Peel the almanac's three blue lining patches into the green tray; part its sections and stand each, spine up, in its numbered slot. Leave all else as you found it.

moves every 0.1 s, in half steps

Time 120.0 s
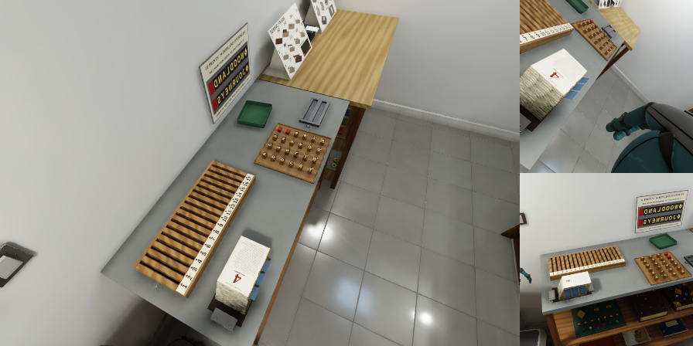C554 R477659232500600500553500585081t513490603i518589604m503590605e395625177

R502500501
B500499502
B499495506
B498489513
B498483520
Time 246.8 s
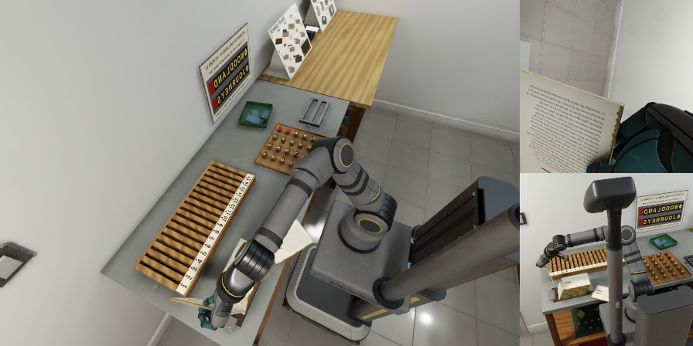C554 R460663273434572522490520403000t513531604i517545605m503544605e539617350

R512496636459536498500
R534498637462534498500
R514504626472526498500t500513495m500497499
R471508616481518498500
R423516599488510499500
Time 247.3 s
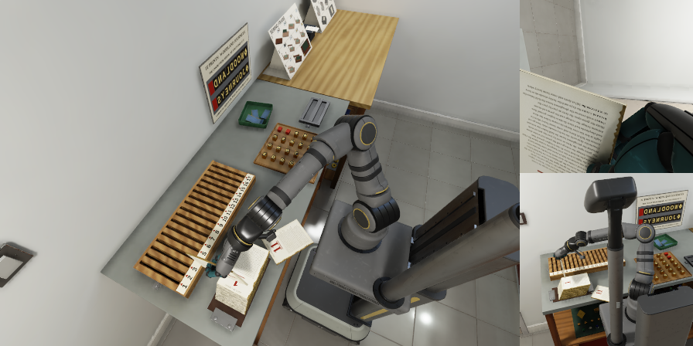C554 R461663298439577518469497405000t513532604i517545605m503544606e555615366

R390528584
R377540572
R371548564
R372554561
R376556560
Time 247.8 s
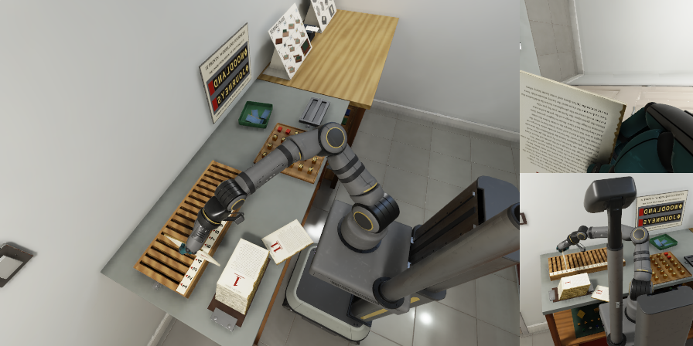C554 R438670313440578516467495406000t513532604i517545605m503545606e539630372

R388552554
R406546545
R431534533
R451524523
R474512515
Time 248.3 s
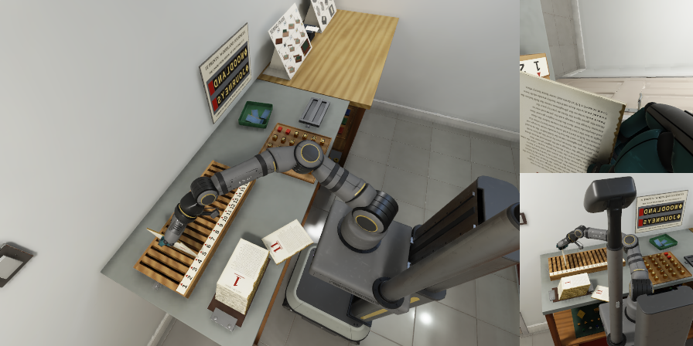C554 R420680321440578517467495406000t513532604i517545605m503545606e527644368

hold
hold
hold
R500498500
hold
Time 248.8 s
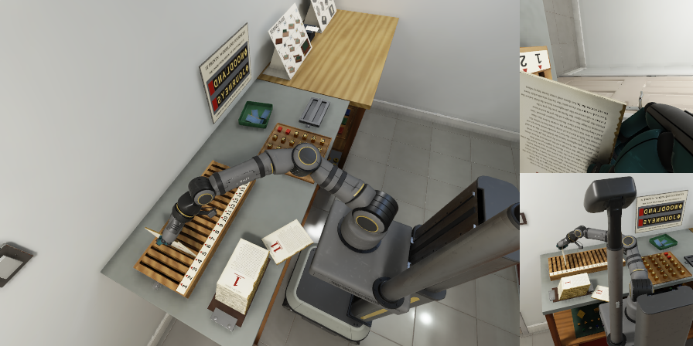C554 R418680322440578517467495406000t513532604i517545605m503545606e526645368

R500498500500500504500
R501500502502498513500
R504500503503498521500
R504500503503498525500
R503502501504498522500
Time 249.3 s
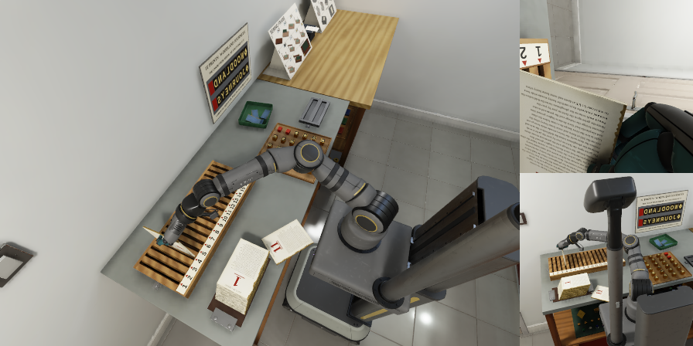C554 R418680322432571518469493405000t513532604i517545605m503545606e528644370

R501506502
R497508504
R497512504
R495518504
R494526505
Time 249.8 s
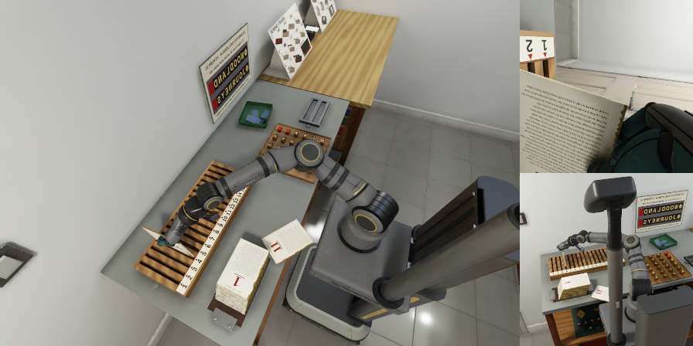C554 R417683323429568518469493405000t513532604i517545605m503545606e529644371

R492530506501500502500m500496497
R492530506503500507500
R495528503505500511500
R504530498504500513500
R511534495505500515500
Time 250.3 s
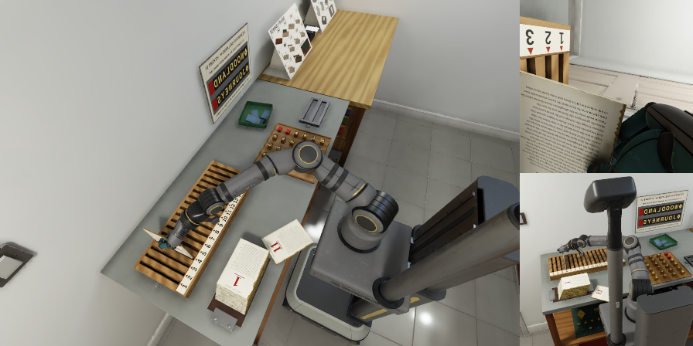C554 R416689323425563519470493405000t513532604i517545605m503545605e528646371

R518544487507498514500
R519544489507498514500
R514528498505500511500
R509508505
hold
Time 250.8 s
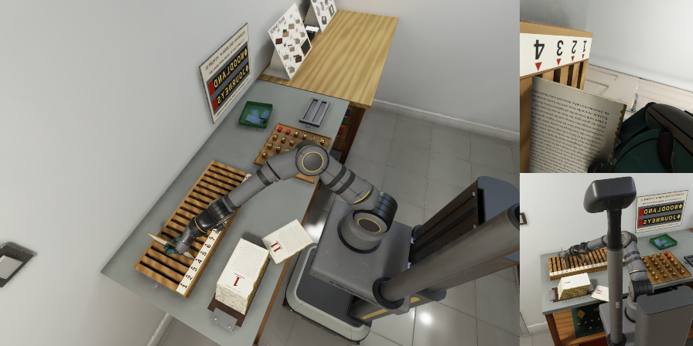C554 R419695322420556521470495405000t512532604i517545605m503545605e529633360

hold
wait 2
R501498502t501507498i500496499m501498499
R503496501t500501500i500499500m500499500
Rt500499500i500501500m500501500
R504494500t500499500i500501500m499502500
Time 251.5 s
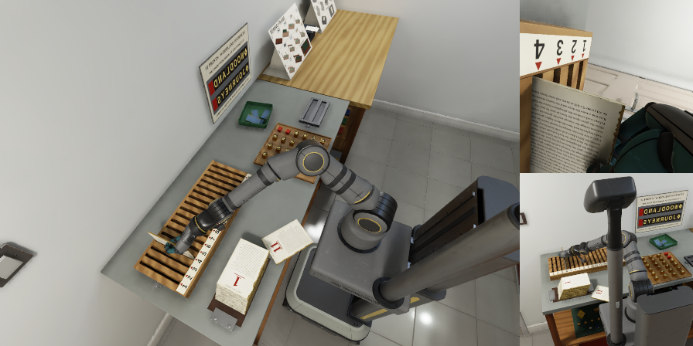C554 R419694322420556522470495405003t512530604i517546606m503546605e529632359

R508484498t500498500i500502500m500503500
R513472496t500501500i500499500m500499500
R525464488505496497500t500496500i500504500m500504500
R540462476515492495500t500492500i500510500m500509500
R566462457528484489500
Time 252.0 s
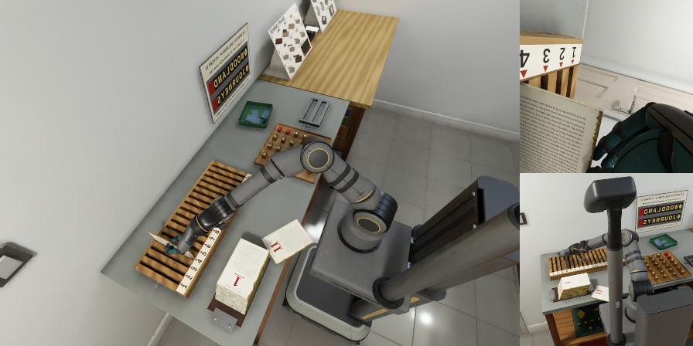C554 R422690320421557522472497404011t512527604i517550606m503550605e532629360

R591464441539476484500t500496500m501506500
R609470428547470482500t500498500
R619476421552468479500
R621484415554466479500
R620488413553466477500
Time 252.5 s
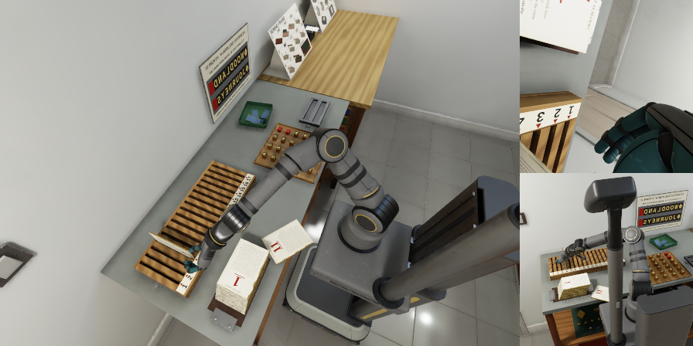C554 R442684306423559525491529405022t512522604i517557606m503556605e540622362

R620492413553466477500
R621494415553468477500
R621496415556468478500
R621496415556468478500
R620496413555466476500
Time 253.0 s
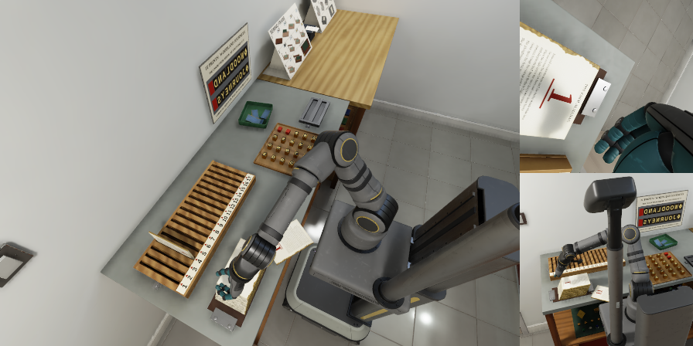C554 R466683289426559531518562423022t512522604i517557606m504556605e542616352

R619498416553466477500
R619500416553466477500
R616500418554468479500
R604500426548472479500
R588500438541476483500
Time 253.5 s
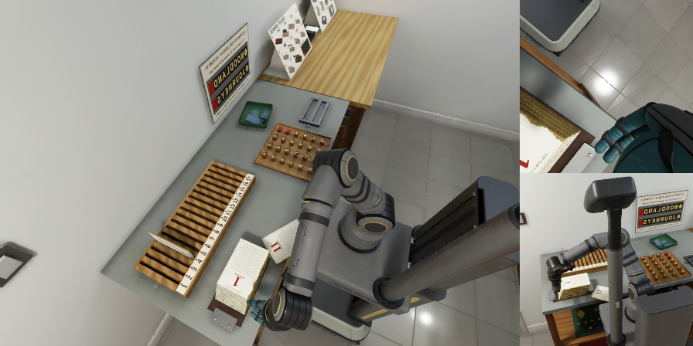C554 R489683272427558536543580457022t512522604i517557606m504556605e538616336

R565500455530482488500
R545500469521488492500
R528500484
R513498494505498497500
hold
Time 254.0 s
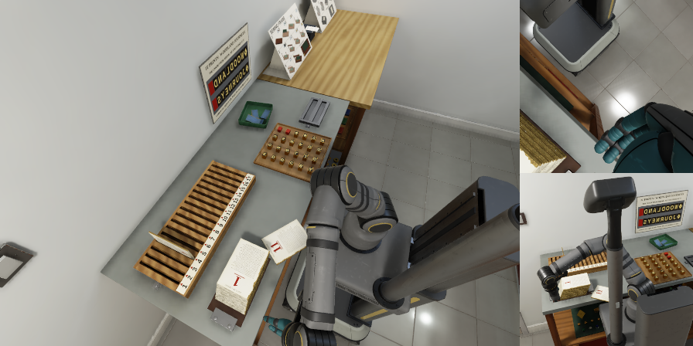C554 R499683266427557538550582473022t512522604i517557606m504556605e536619327

hold
hold
B500499500
B500493500
B500482500
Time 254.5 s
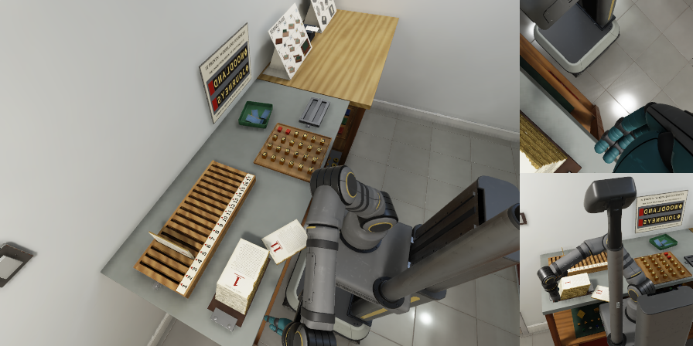C554 R499684267428557539551582473022t512522604i517557606m504556605e536619327

R503498505 B500468500
B500455501
B500445501
B500438501
B501434501
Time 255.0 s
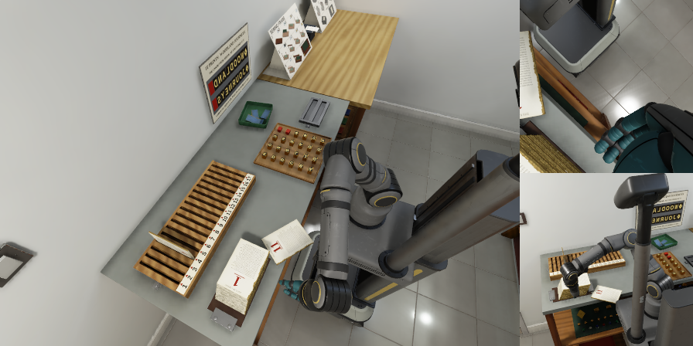C554 R511683290427557538551582473022t512522604i517557606m504556605e546619348

B501433501
B500435501
B500439501
B500447501
B500457501
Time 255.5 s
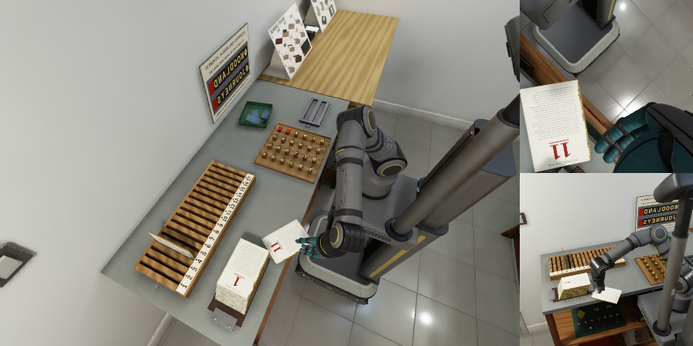C554 R524683318427557538551582473022t512522604i517557606m504556605e560619377

B500470501
B500483500
hold
hold
hold
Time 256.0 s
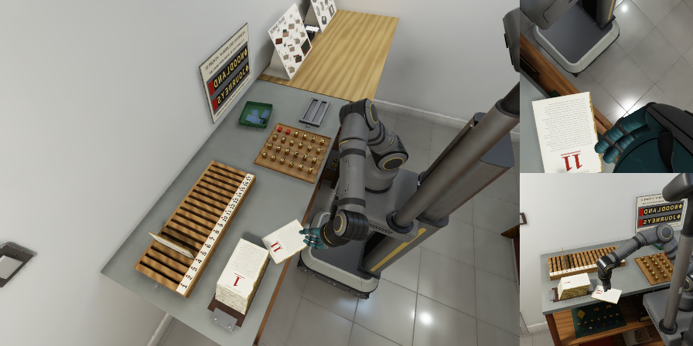C554 R527683323427557538551582474022t512522604i517557606m504556605e563619384

hold
hold
hold
hold
R501512502501494502500
R501526502502488504500
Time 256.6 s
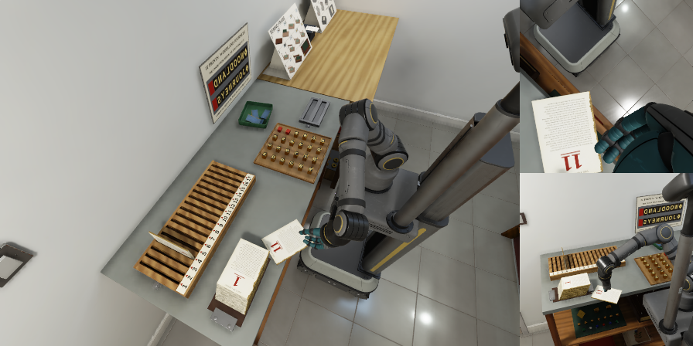C554 R527684323427557537551582474022t512522604i517557606m504556605e563619384

R503546501501478506500
R504562500502470508500
R504572500502464510500
R504578500502462510500
R504578498502460510500
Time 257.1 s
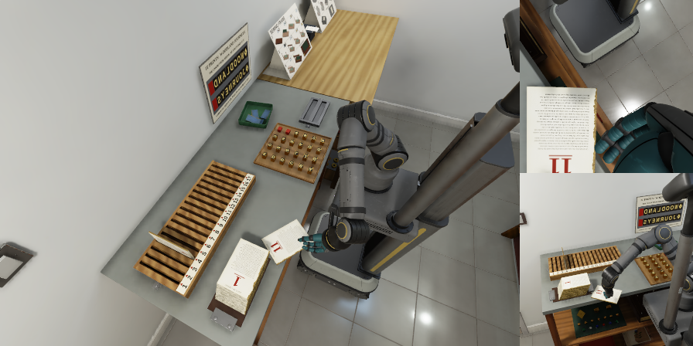C554 R527697322417551522550586487022t512522604i517557606m504556605e562620384

R504576498502462510500
R504566500502466508500
R504554500501474506500
R503532501
R501516502501492502500
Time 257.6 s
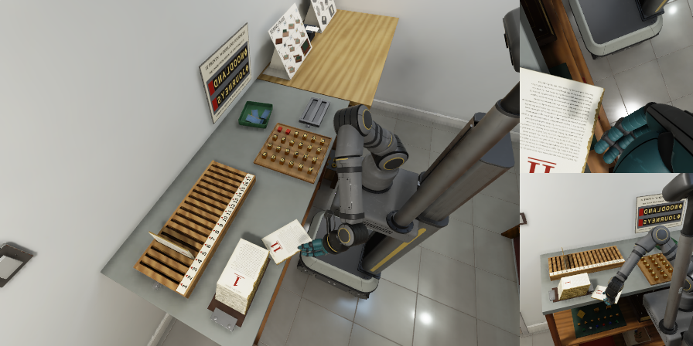C554 R528708321412547506547588497022t512522604i517557606m504556605e560622383

R501504502500496500500
hold
hold
hold
R505520496
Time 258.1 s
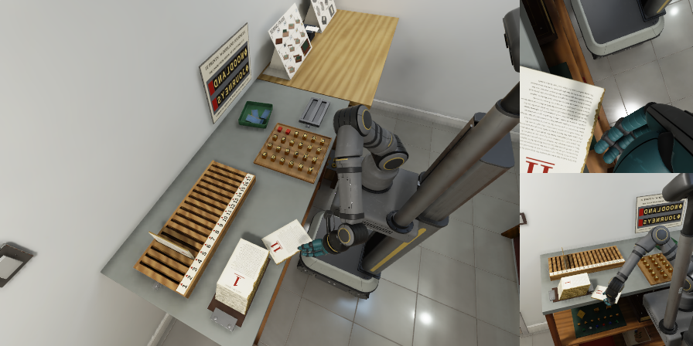C554 R528709321412547504547588498022t512522604i517557606m504556605e560622383

R508542489
R508560489
R503562496
R493550514
R483534530e485514511
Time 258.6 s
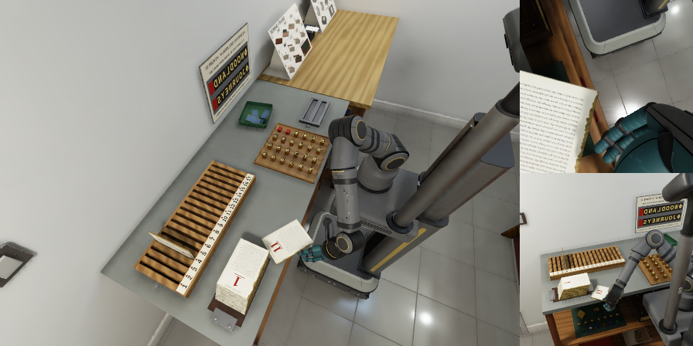C554 R528719320412547505547588498022t512522604i517557606m504556605e557627378

R479516539
R478506542t500503500i500496500m500497500
R484496532t500505500i500493500m500495500
R489492519m500495500
Rt500504500i500493499m500495500
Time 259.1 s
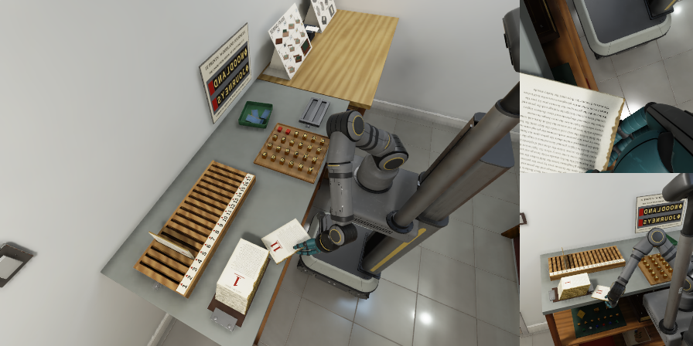C554 R525720326412547504547588498013t512526604i517551606m504552605e556627383

Rt500504500i500493499m500495500
Rt500504500i500494500m500495500
Rt500504500i500495500m500495500
Rt500499500i500501500m500495500
Rt500503499i500497498m500499499
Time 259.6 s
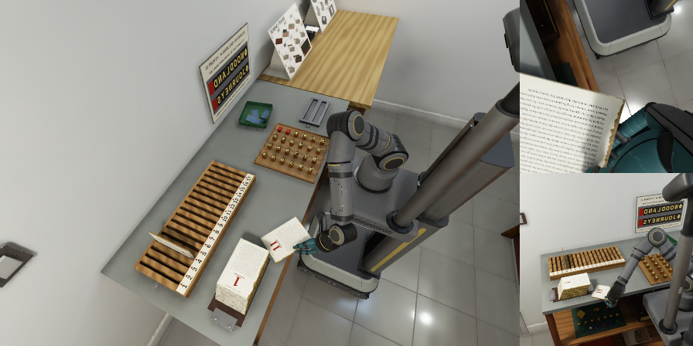C554 R525720326412547504547588498005t512528605i518546606m503545606e556626383

R499488503496504500500t501509497i500494497m500499498
R497468504488510499500t501514496i499491497m500498498
R492442506478520499500t501514495i499491497m500496498
R485416509466532498500t501510497i499493498m500497499
R476402511456540496500t501507498i500494498
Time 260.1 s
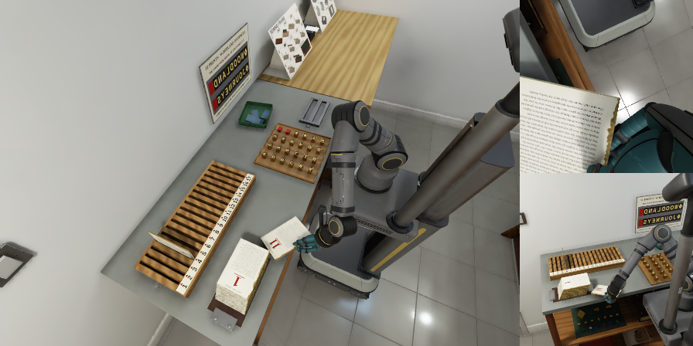C554 R523711327413548509546587481001t512531604i517544605m503544604e559622387

R471396514454544495500
R466398516452546496500t501508497i500493497e550460565
R464400517452546496500t501510496
R462402518450546497500t501512496i499493497
R460404519450546497500
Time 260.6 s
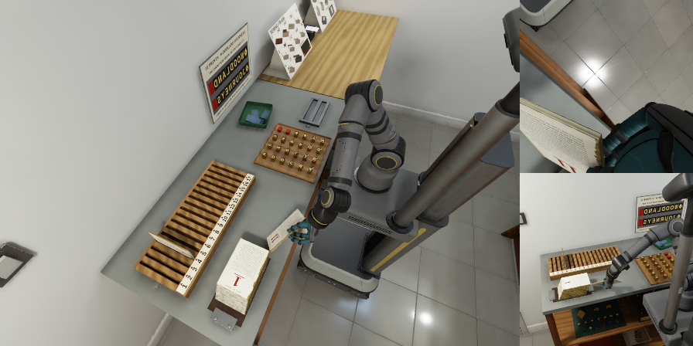C554 R517691330419556518536572440001t512530604i518543605m503545605e569614400

R458406520450546497500t502514495m500496498
R458408520452546496500i499492497
R458408520452546496500t502512496
R458408520452546496500
R460414519454542497500
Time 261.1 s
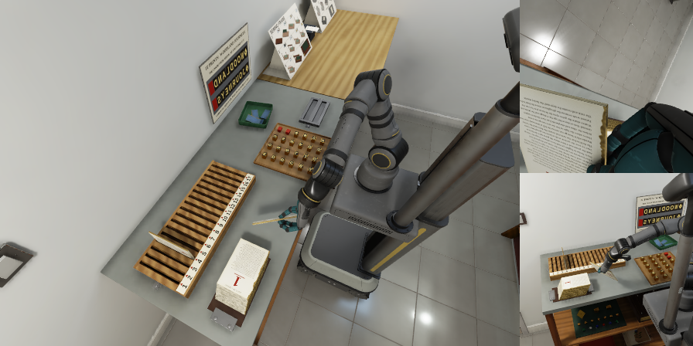C554 R509673333427565522514546412001t512531604i517544605m503544604e577611409

R465426519460536499500
R472442515469528499500
R479458512478522499500
R486472509487514500500
hold
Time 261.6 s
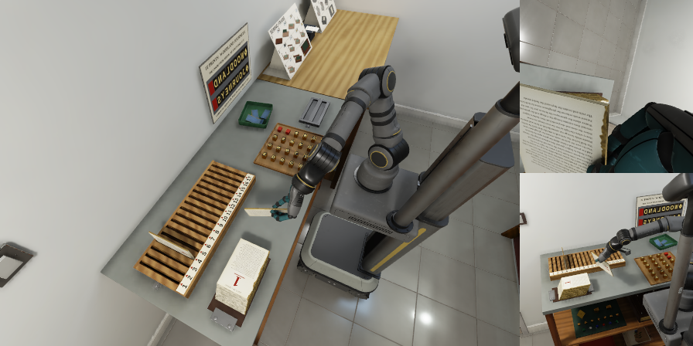C554 R504664336432570522498528404001t512531604i517544605m503544604e581610412

hold
R499498503498500501500
hold
hold
R501498502
B500501500
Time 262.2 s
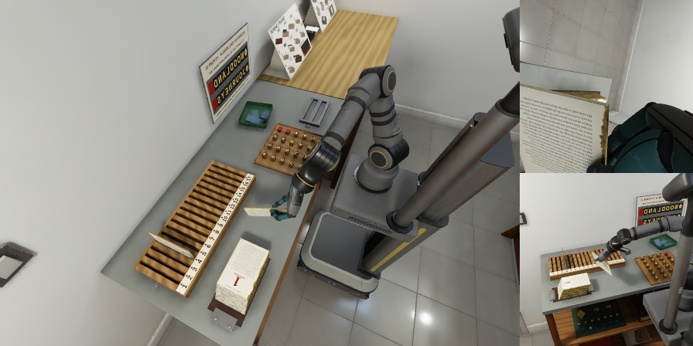C554 R504663336432570522497527404001t512531604i517544605m503544604e581610412

Rt501512495m501497499 B500507500
B500518500
B500532500
B499545500
B499555500
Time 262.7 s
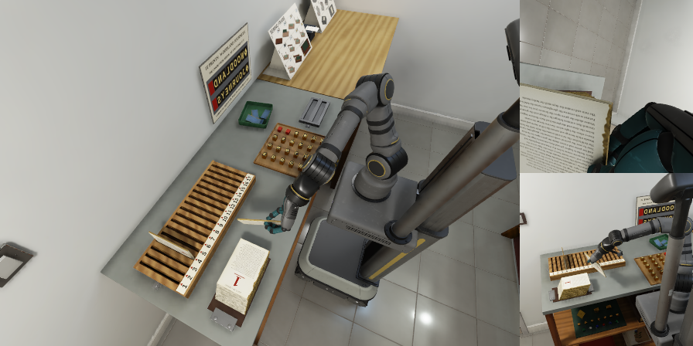C554 R498663323432570521497527404000t512531603i517544605m504545605e576610402

B499562500
B500566500
R498500501 B500567500
B500565500
B499559499
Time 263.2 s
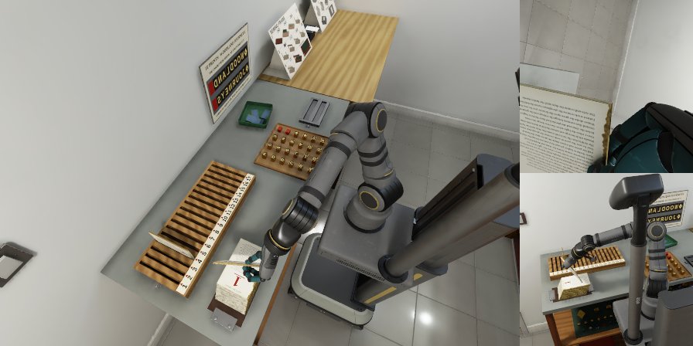C554 R484663292432570522497527404000t512531603i517544605m504545605e563610372

B499551499
B500541500
B500529500
B500514500
hold
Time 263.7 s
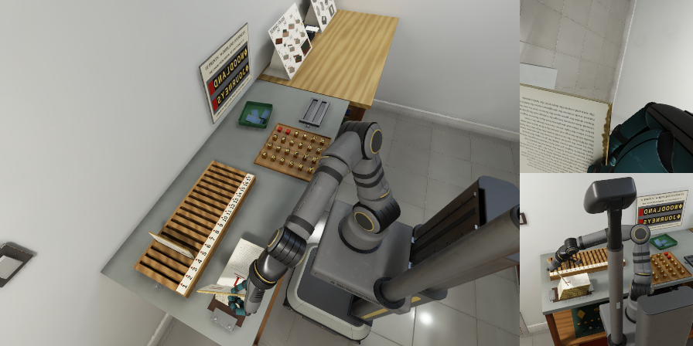C554 R477663278432570522497527404000t512531603i517544605m504545605e555610355

hold
hold
hold
hold
hold
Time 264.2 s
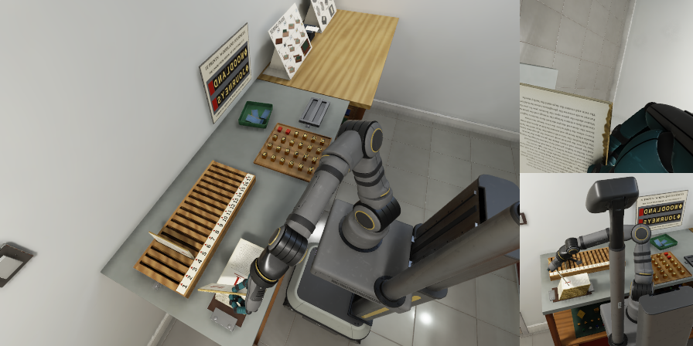C554 R477663279432570522497527404000t512531603i517544605m504545605e555610355

R497498526496504500500
R493498550488510499500
R492498590481518498500
R497498619475524499500
R507498641472526498500
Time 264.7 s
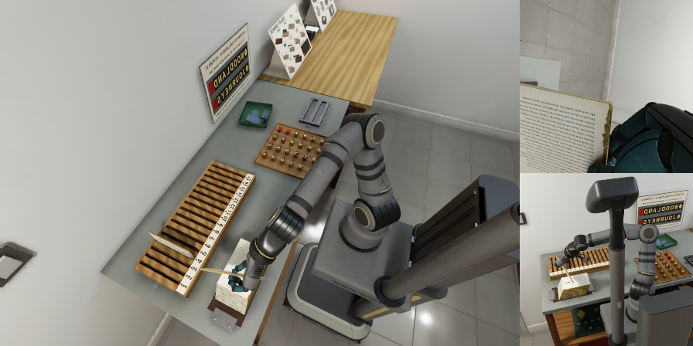C554 R476663292434572521488517402000t512531603i517544605m504545605e559612364

R518498646474524497500
R531498645477522498500
R539498643479520499500
R545498642482518500500
R545498642484516499500
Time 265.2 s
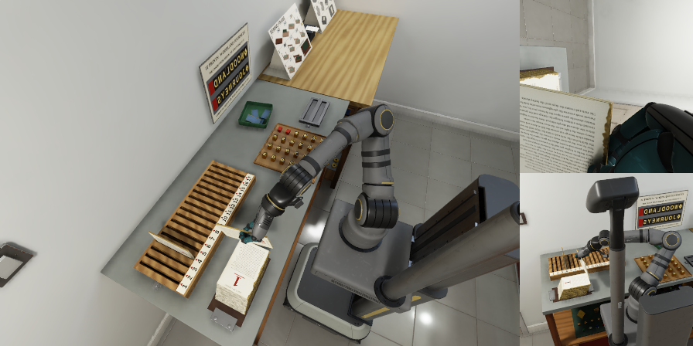C554 R483663321438576518474502403000t512531603i517544605m504545605e576624385

R533498644488514497500
R515500643489512496500
R476504631492508497500t501511496i500491496
R438510616495506498500
R403520595
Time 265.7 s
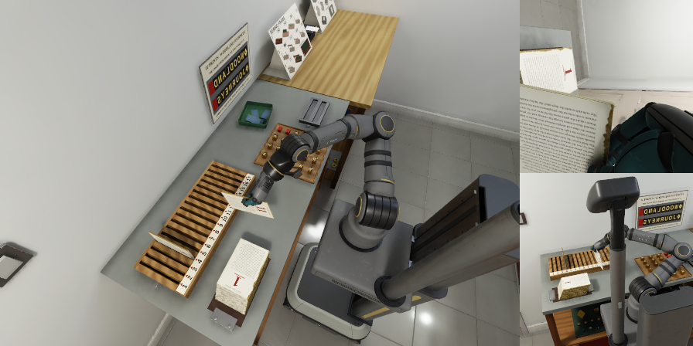C554 R481664347440578517468495405000t512531603i517543605m504545605e587641396

R385530579
R376540570500502500500
R373546563
R372550561
R374550557
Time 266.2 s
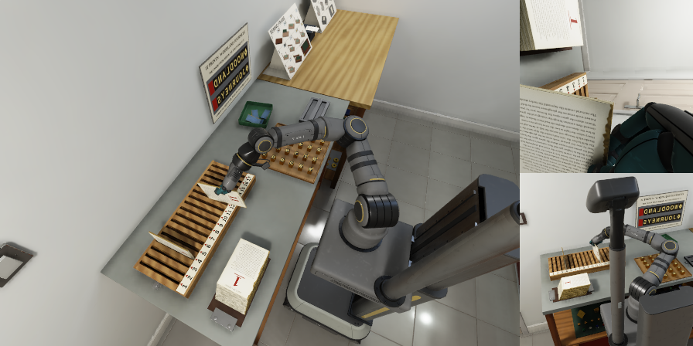C554 R457672361440578517467495406000t512531603i517543605m504545605e568646397

R388548549
R408542539
R431532528
R452520520
R472512511
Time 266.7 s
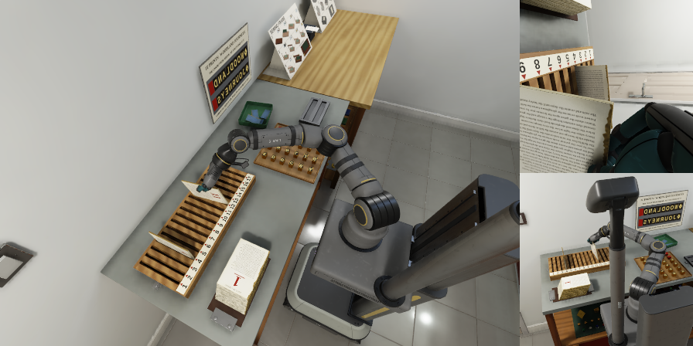C554 R441679368440578517467495406000t512531603i517543605m504545605e553653394

R487504506t501507498i500494498m500498499
hold
hold
Rt501508498i500495498
hold
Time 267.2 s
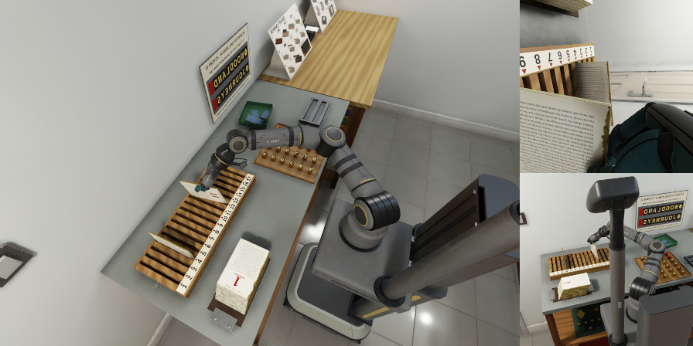C554 R440680368440578517467495406001t512530604i518543605m504545605e551653394

R498498501497506504500
R496500500491516509500
R496502500490520511500
R497504499491514509500
R498508501
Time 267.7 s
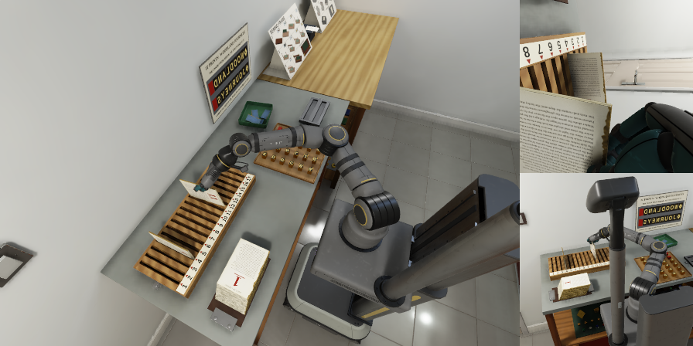C554 R439680368438576519459489409001t512531604i518544605m504545605e554653395

R496512502
R495518503
R491526504
R491532504502500504500
R492532506503500507500
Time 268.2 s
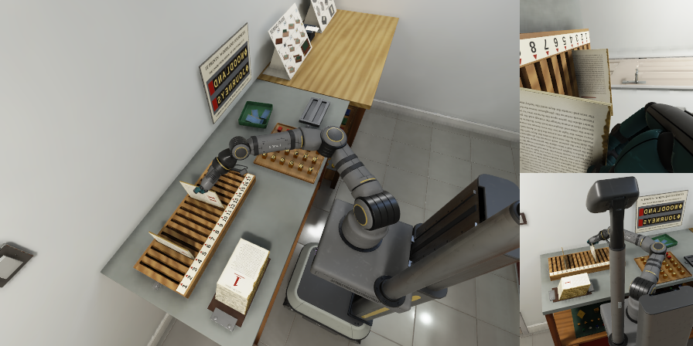C554 R438685369437575519459489409001t512531604i518544605m504545605e553655395

R497530504505500511500
R504530500506500513500
R513536494507500514500
R518544491508500516500
R518540491507500514500
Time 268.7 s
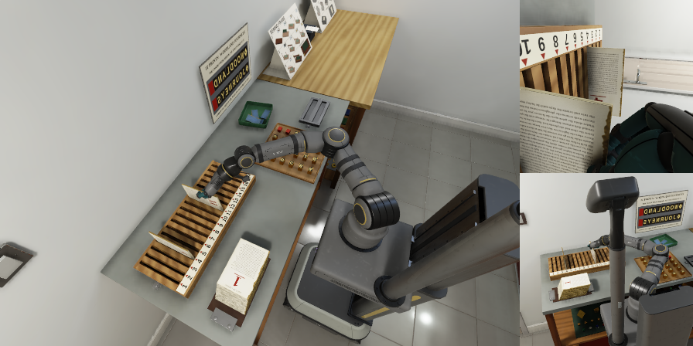C554 R439692368430568522460489409001t512531604i518544605m504545605e556658397

R514526496505500511500
R507512497
hold
hold
Rt502508497
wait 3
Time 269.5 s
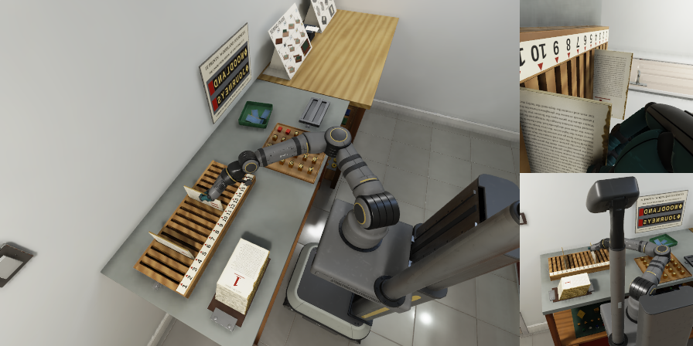C554 R440694368428565523461489409001t512531604i518544605m504545605e559658398

R500500500
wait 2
Rt501504499i500497499m500499499
R502498499t501500500i500499500m500499500
Rt500499500i500501500m500501500
R504496498t500498500i500502500m500502500
R507486497t500498500i500503500m500503500e505500502
R514474493502498499500t500501500i500499500m500500499e512494503
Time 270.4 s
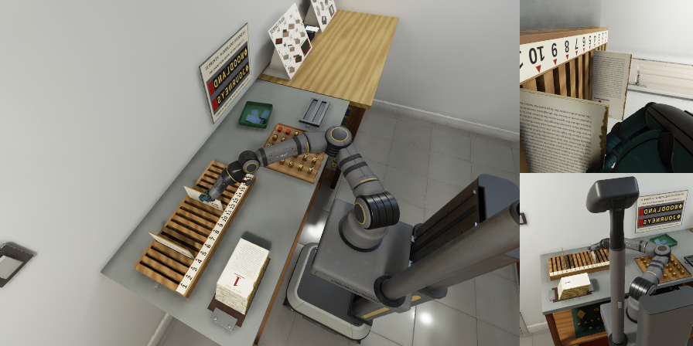C554 R441693367428565523461489409006t512528604i518546605m504548605e559658398

R534458479511486499500t500496500i500507500m500506500e522490505
R555448463524470500500t500493500i500510500m500509500
R578452445539452497500t500494501
R590462433549438497500
R596474426556432496500t501499500
